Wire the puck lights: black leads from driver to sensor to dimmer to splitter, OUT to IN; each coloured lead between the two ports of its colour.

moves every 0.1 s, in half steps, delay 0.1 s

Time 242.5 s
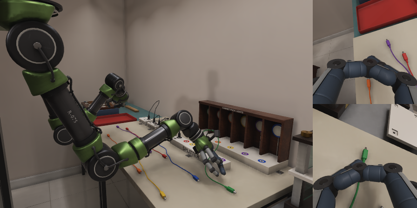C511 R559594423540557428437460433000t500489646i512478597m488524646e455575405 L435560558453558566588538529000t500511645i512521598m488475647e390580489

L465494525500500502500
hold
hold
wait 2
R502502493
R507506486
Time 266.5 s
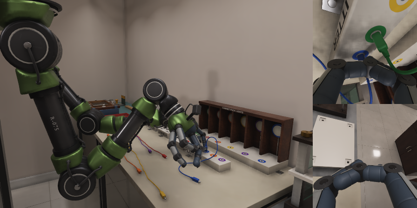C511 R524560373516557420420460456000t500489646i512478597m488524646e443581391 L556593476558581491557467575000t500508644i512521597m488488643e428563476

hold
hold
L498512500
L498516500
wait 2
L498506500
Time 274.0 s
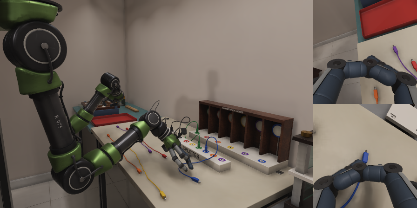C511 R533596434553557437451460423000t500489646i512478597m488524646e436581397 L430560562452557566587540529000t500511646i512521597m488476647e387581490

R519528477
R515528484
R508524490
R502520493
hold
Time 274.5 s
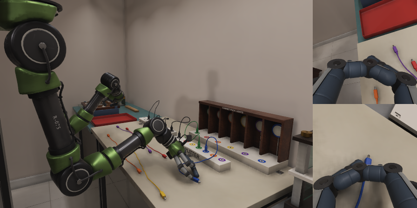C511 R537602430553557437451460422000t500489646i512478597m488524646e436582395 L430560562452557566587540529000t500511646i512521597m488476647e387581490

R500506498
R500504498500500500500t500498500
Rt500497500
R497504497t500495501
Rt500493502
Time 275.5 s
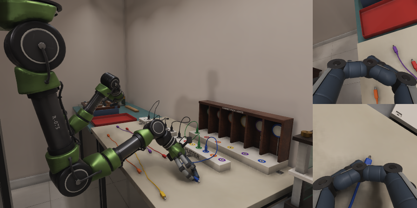C511 R537603430554557437451461422000t500490644i512478597m488511643e436582395 L429560562452557566587540529000t500511646i512521597m488476647e387581490

hold
Rm500479488
Rt500514493
Rt500514494m500477487 L498498499
hold
hold
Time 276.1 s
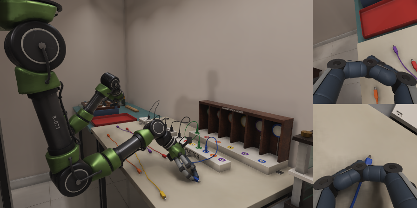C511 R537603430554557438451461422000t500492644i512478597m488512643e436582395 L429560562452557566587540529000t500511646i512521597m488476647e387581490

R501476504t500513494
R507448511504504499500
R519412520516516496500
R528392524527530493500
R536388522539542492500
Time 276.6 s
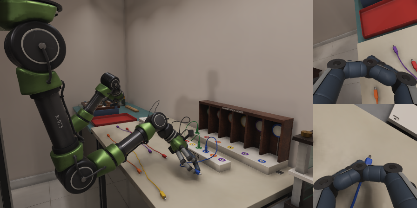C511 R539594432551559438447465423000t500492644i512478597m488512643e439581397 L429560562452557566587540529000t500511646i512521597m488476647e387581490

R543394516547548491500
R549404509551552488500
R552414504552552487500
R556422501552552485500
R560430500554550485500
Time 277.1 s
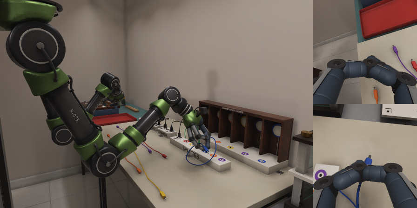C511 R549574435535577446420495440000t500492644i512478597m488512643e455575408 L430560562452557566587540529000t500511646i512521597m488476647e387581490

R565438498554548485500
R568444500556548484500
R570450501555546482500
R573456503557546482500
R576462506557544480500
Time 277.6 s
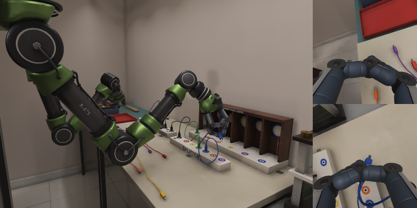C511 R563562436529591470405522476000t500492644i512478597m488512643e469567413 L430560562452557566587540529000t500511646i512521597m488476647e387581490

R579466510557544480500
R583474511559544479500
R586480514559542479500
R591488517559540479500
R595496520558538478500
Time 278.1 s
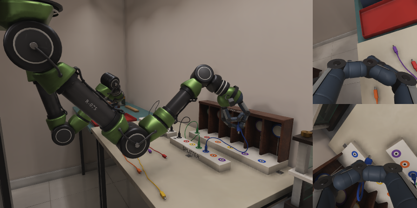C511 R581557440537593499409536520000t500492644i512478597m488512643e480560412 L430560562452557566587540529000t500511646i512521597m488476647e387581490

R600514521558536478500
R600536523554534478500
R592574523539524484500
R577606522522514490500
R551622516
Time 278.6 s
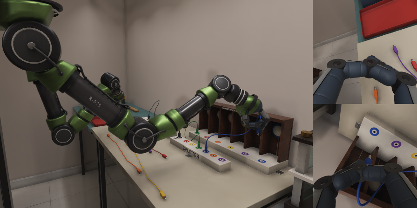C511 R603564445551583522422534553000t500492644i512478597m488512643e486555411 L430560562452557566587540529000t500511646i512521597m488476647e387581490

R530618511
R512598505502500500500
R503574503
R500544502
R498520500
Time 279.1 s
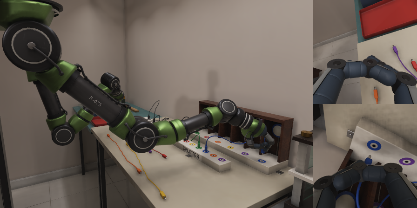C511 R609586447552582523423533555000t500492644i512478597m488512643e487555411 L430560562452557566587540529000t500511646i512521597m488476647e387581490

hold
hold
hold
R498504500500500498500
R498510500
R499514502499500496500
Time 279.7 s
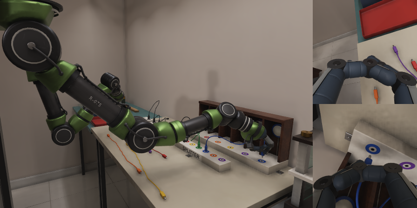C511 R609587447552582523423533555000t500492644i512478597m488512643e487555411 L430560562452557566587540529000t500511646i512521597m488476647e387581490

R497514503
R496514501
R498516499
R498516499
R498516499500496500500
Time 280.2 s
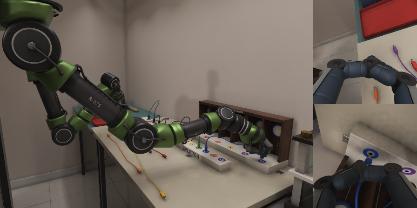C511 R609591448553581523424534555000t500492644i512478597m488512643e486555411 L430560562452557566587540529000t500511646i512521597m488476647e387581490

R500516498500478500500
R503518495500464500500
R501518498500484500500
R496516501500520500500
R493516504500550502500
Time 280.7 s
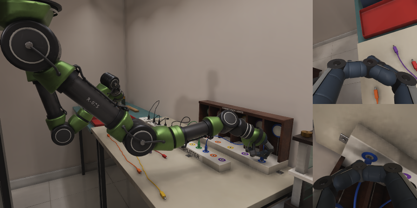C511 R609592448551581530418535545000t500491644i512478597m488511643e486556408 L429560562452557566587539529000t500511646i512521597m488476647e387581490

R495512505500556500500
R498510500498524500500
R501504496498486500500
R501502494500474500500
hold
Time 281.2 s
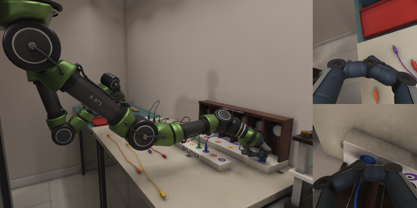C511 R609594448555581519429534561000t500491644i512478597m488511642e486554413 L430560562452557566587540529000t500511646i512521597m488476647e387581490

R499504496
hold
R500504498498498500500
hold
hold
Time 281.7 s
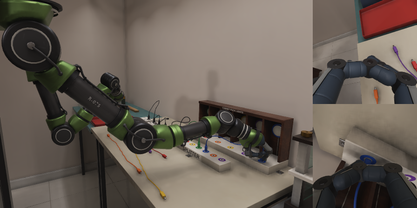C511 R609594448554581524424534555000t500491644i512478597m488511642e486556411 L429560562452557566587540529000t500511646i512521597m488476647e387581490

hold
R500508498
R500512498
R500514498
R499512496
R499504496
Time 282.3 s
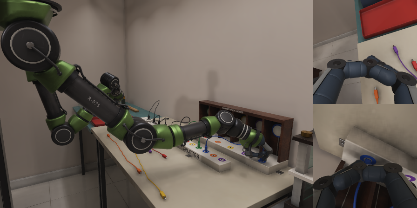C511 R609594448554581524424535555000t500491644i512478597m488511642e486555411 L429560562452557566587539529000t500511646i512521597m488476647e387581490

R499496496
hold
hold
hold
Rt500498502m500497497
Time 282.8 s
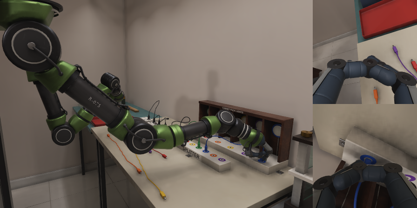C511 R609594448553581524424534555000t500491644i512478597m488511642e486556411 L430560562452557566587540529000t500511646i512521597m488476647e387581490

R500496498t500496502m500510497
Rt500496503
Rt500497502m500510497
Rt500500501m500514501
Rt500502499m500508505
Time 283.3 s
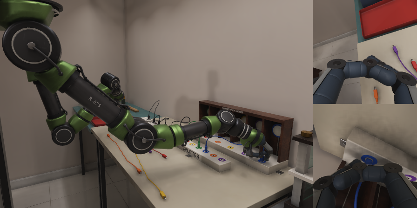C511 R609594448553581523424534555000t500486648i512478597m488520639e486555411 L430560562452557566587540529000t500511646i512521597m488476647e387581490

Rt500503498m500501504
Rm500497504
Rm500497503
hold
Rt500501499m500500502
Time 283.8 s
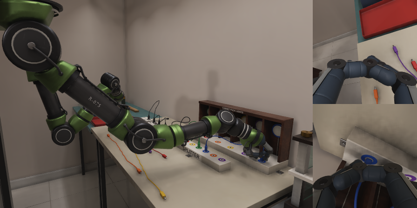C511 R609594448553581523424534555000t500489646i512478597m488525645e486555411 L430560562452557566587540529000t500511646i512521597m488476647e387581490

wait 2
R483478490t500501499 L477498514500494500500
R471452480 L453498528500486500500
R460412473t500501500 L430500542500476500500
R457378474 L421500548500470500500
R455356482t500500501 L426500545500474500500
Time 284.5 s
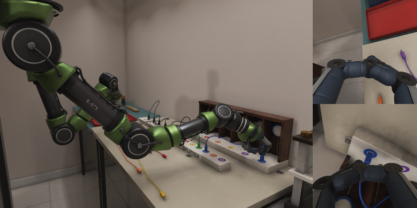C511 R605584445554581523424535555000t500490645i512478597m488525646e483559409 L422560567446557562584540537000t500511646i512521597m488476647e386581491

R451354493495498503500t500499501 L441498535500482500500
R430370509483490508500 L462498522500490500500
R406394519473482515500
R385428526462476520500
R372456533456472523500
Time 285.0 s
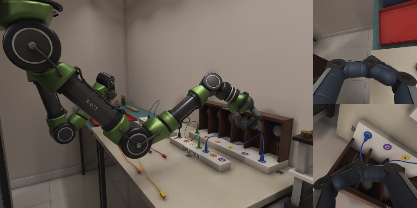C511 R590558445548586518419536547000t500489646i512478597m488525646e481559410 L412560572440558555580540546000t500511646i512521597m488476647e385581493

R371480536452468524500
R372492539450466524500
R377502542450464524500
R381508545448462525500
R387512550448460525500
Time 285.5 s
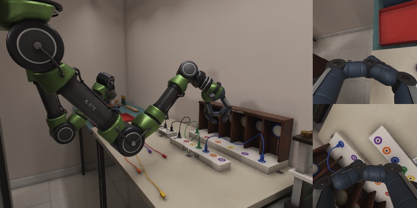C511 R564555452532595496406532513000t500489646i512478597m488525646e475561418 L412560572440557555580540546000t500511646i512521597m488476647e385581493

R392516553448460525500
R397520558450460524500
R400524561450458522500
R403528565452456522500
R405532566452456522500
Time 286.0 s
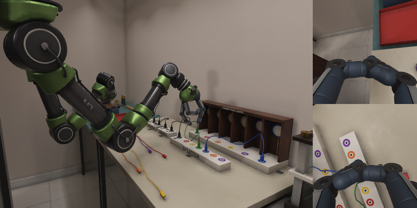C511 R539559465521591465405511472000t500489646i512478597m488525646e464562428 L412560572440557555580540546000t500511646i512521597m488476647e385581493

R404536571454456522500
R404538573454456522500
R404542573455456519500
R404550571457456519500
R407568566459456518500
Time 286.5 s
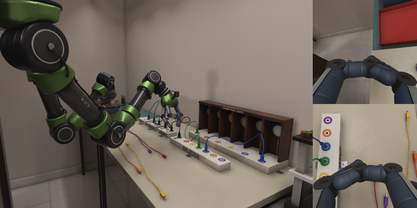C511 R521567479523580444417486445000t500489646i512478597m488525646e456562435 L412560573440557555580540546000t500511646i512521597m488476647e385581493

R415586558463460517500
R437598538472470513500
R460602520483482508500
R482590502493490504500
R493570496
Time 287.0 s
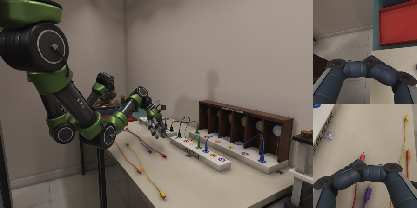C511 R507585488530568433434465434000t500489646i512478597m488525646e446564437 L412560573440558555580540546000t500511646i512521597m488476647e385581493

R498542492
hold
hold
hold
hold
hold
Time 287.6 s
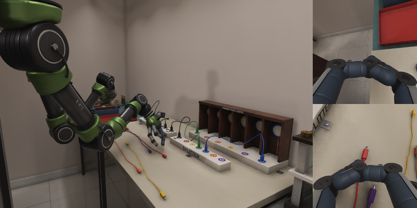C511 R506593488531568434435464433000t500489646i512478597m488525646e445566434 L412560573440558555580540546000t500511646i512521597m488476647e385581493

hold
R501498496
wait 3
R502504493
R505510486500502500500
R511518479
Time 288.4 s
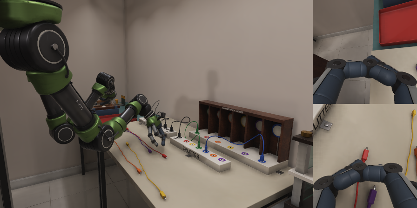C511 R507593487531568434435464433000t500489646i512478597m488525646e445566434 L412560573440558555580540546000t500511646i512521597m488476647e385581493

R514524472
R517528469500502500500
R515530470
R513532476500502500500
R508530482
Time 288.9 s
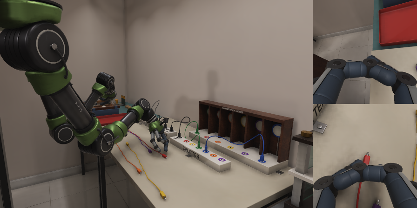C511 R510599482530568433434464434000t500489646i512478597m488525646e446568430 L412560573440558555580540546000t500511646i512521597m488476647e385581493

R505524488
R502520491
hold
hold
R499506496t500498500 L501498496
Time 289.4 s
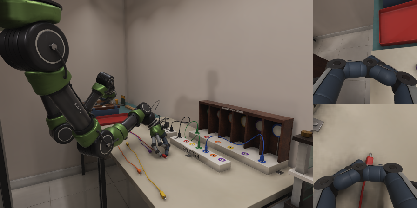C511 R511603480530568433434464434000t500490645i512478597m488525646e446569429 L412560573440558555580540546000t500511646i512521597m488476647e385581493

Rt500497501
Rt500495501
Rt500493502 L500498498
Rt500496501m500486500
Rt500498501m500477491
Rt500497501m500477491
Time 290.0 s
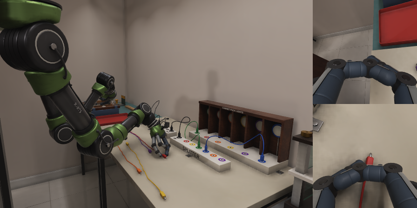C511 R511603480530568433434464434000t500490644i512478597m488523647e446569429 L412560572440558555580540546000t500511646i512521597m488476647e385581493

Rt500508498m500478489
Rt500516492m500479488
hold
Rt500515493m500479488
Rm500478488
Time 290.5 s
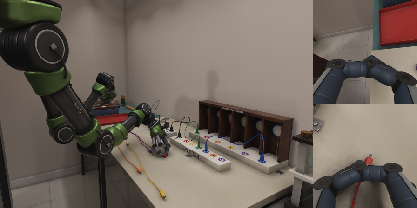C511 R511603480530568433434464434000t500492644i512478597m488512643e446569429 L412560572440558555580540546000t500511646i512521597m488476647e385581493

hold
hold
R499474496t500513494
R501448498504504499500
R504426501519516493500
R509424504535530485500
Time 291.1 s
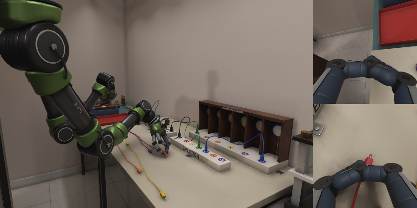C511 R511598480529569434433465435000t500492644i512478597m488512643e446569429 L412560572440557555580540546000t500511646i512521597m488476647e385581493

R512430507548540478500
R514440509556542476500
R517450510560542475500
R519458512560542477500
R522466515563542479500
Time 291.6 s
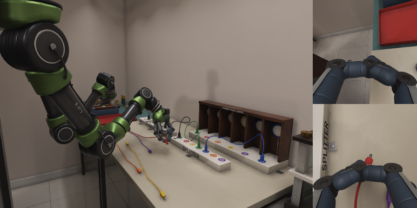C511 R514586483525586455413499450000t500492644i512478597m488512643e447569428 L412560572440558555580540546000t500511646i512521597m488476647e385581493

R525470517563540479500
R525476519565536478500
R528480520565536478500
R528486520567534480500
R530490522568532481500
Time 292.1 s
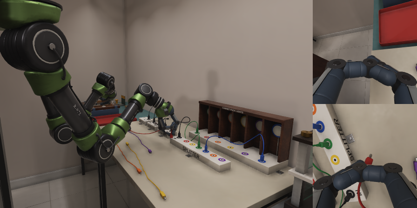C511 R520581488531595491406529484000t500492644i512478597m488512643e447571424 L412560572440558555580540546000t500511646i512521597m488476647e385581493

R532492523569530481500
R533496525569528481500
R538500528571526481500
R541508533570522483500
R550518537556516486500
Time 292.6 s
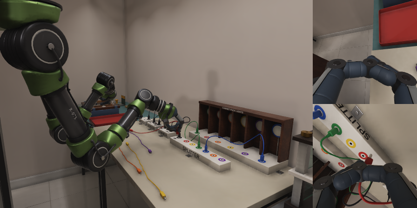C511 R528580495546584529411541522000t500492644i512478597m488512643e444575416 L412560572440558555580540546000t500511646i512521597m488476647e385581493

R556528542539510491500
R552536537521506495500
R542538529
R524526515
hold
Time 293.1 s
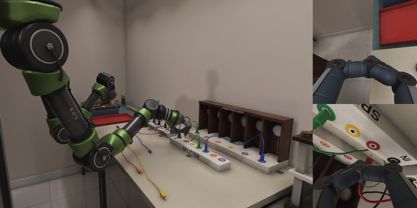C511 R538586503552573544415538537000t500492644i512478597m488512643e446575416 L412560572440557555580540546000t500511646i512521597m488476647e385581493

R502502500
hold
hold
hold
R500504498
R498508500500500498500
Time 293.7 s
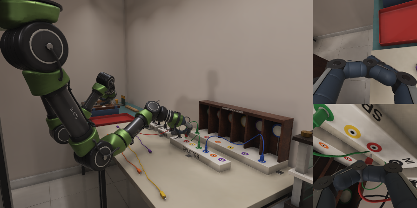C511 R539587504552573544415538537000t500492644i512478597m488512643e447574417 L412560572440557555580540546000t500511646i512521597m488476647e385581493

R498514500
R498514500
R500516498500500498500
R500516498
R500518498
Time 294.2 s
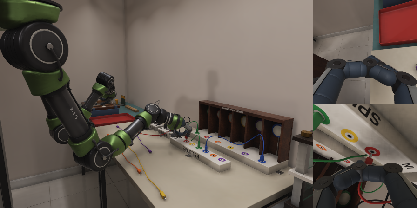C511 R539590504553573544416540537000t500492644i512478597m488512643e446575416 L412560572440557555580540546000t500511646i512521597m488476647e385581493

R500516498500498500500
R503516495500478500500
R505516495500464500500
R501516496500486500500
R498514499500522500500
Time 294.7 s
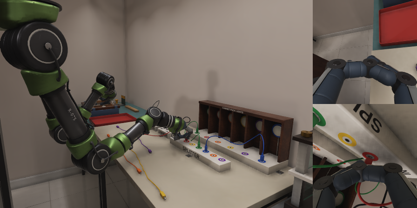C511 R539593504548572550412540526000t500492644i512478597m488512643e446576414 L412560572440558555580540546000t500511646i512521597m488476647e385581493

R493514504500550502500
R493510504500556500500
R496508501498524500500
R501506498498486500500
R503506495498472500500
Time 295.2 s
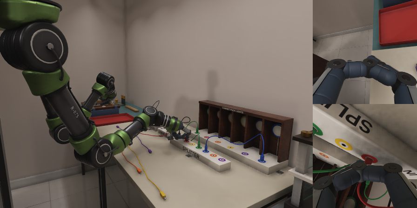C511 R539594504558572538421540546000t500492644i512478597m488512643e446573419 L412560573440558555580540546000t500511646i512521597m488476647e385581493

R502506493500480500500
R501506496
hold
hold
hold
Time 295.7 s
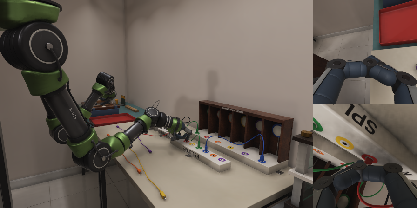C511 R539594504554572544416540537000t500492644i512478597m488512643e446575416 L412560572440558555580540546000t500511646i512521597m488476647e385581493

R500510498
R500516498
hold
hold
R501506496
R501496496
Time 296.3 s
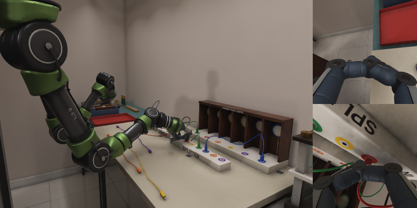C511 R539594504554571545416540537000t500492644i512478597m488512643e446575416 L412560572440558555580540546000t500511646i512521597m488476647e385581493

hold
R500496498
hold
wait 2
Rt500496503m500498497
Rt500493504m500510497
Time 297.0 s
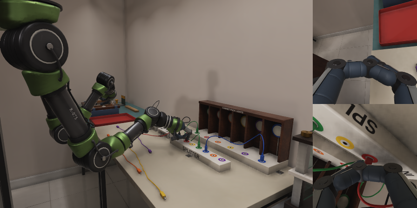C511 R539594504553572544416540537000t500492644i512478597m488512643e446575416 L412560572440557555580540546000t500511646i512521597m488476647e385581493

Rt500491505m500510497
Rt500492504m500510497
Rt500500499m500512502
Rt500504498m500506505
Rt500506497m500500504
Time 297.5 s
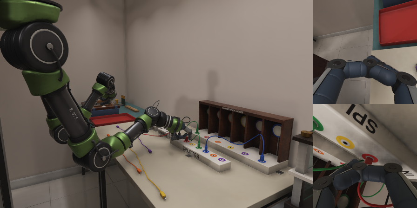C511 R539593504553572544416540537001t500483649i512478597m488523640e446575416 L412560572440557555580540546000t500511646i512521597m488476647e385581493

Rm500498504
hold
hold
Rm500499501
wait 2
R487482482 L521504495
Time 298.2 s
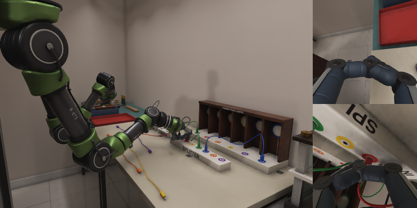C511 R539594504553572544416540537000t500489646i512478597m488525647e446575416 L412560572440557555580540546000t500511646i512521597m488476647e385581493

R471464464 L549510490
R449440442 L585516485500496498500
R431422428496500501500 L612522479498492499500
R425416420480500503500 L628526477496490499500
R428418417462502503500 L635528478496490499500
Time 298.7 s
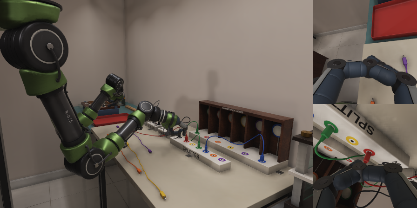C511 R530583494553573543416540537000t500489646i512478597m488524647e441578410 L427563570438558553578540548000t500511646i512521597m488476647e391579495

R443432411446500507500 L637530479498490499500
R460444405439500511500 L637530479500490500500
R475456399436496516500 L635534478502490500500
R488466398434494518500 L631542478502492500500
R496474400435492520500 L619562481504494499500
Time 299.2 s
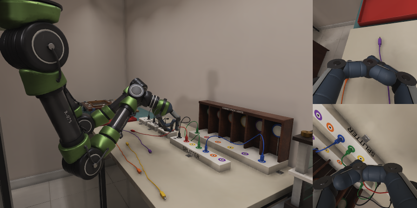C511 R521571474548587512413545519000t500489646i512478597m488524647e440578410 L456570566434558547574541553000t500511646i512521597m488476647e409573499

R501480401435488520500 L602580488
R503482404436486524500 L570594493504500499500
R506484406436482526500 L539594501
R506486406439480527500 L513582503501500498500
R506486408441476527500 L499562504
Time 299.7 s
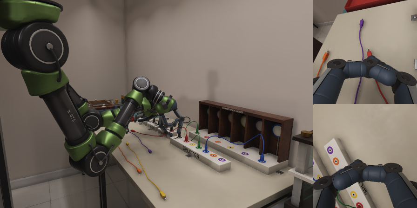C511 R521568453534590473406532490000t500489646i512478597m488524647e444577412 L474587564432556547573540556000t500511646i512521597m488476647e419567499

R504486406441474529500 L495538503
R504486406443470528500
R505488404445468530500
R505488402447466529500
R504488398449464529500
